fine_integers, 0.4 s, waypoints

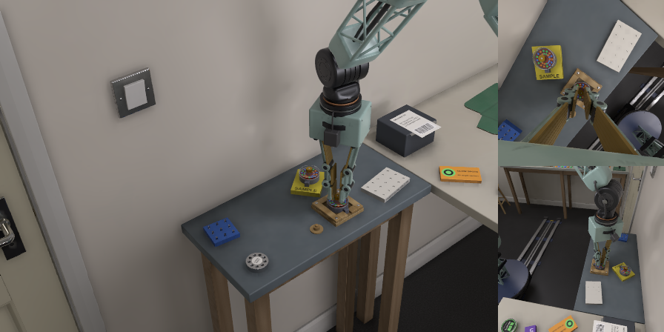R 890 -144 61, 0 0 -100, -88 -47 0, 15. Camera 70 636 990, 67 -43 -60, -58 -81 -7
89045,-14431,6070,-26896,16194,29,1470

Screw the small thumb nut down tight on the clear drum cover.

89065,-14437,6077,-20964,23365,14,864
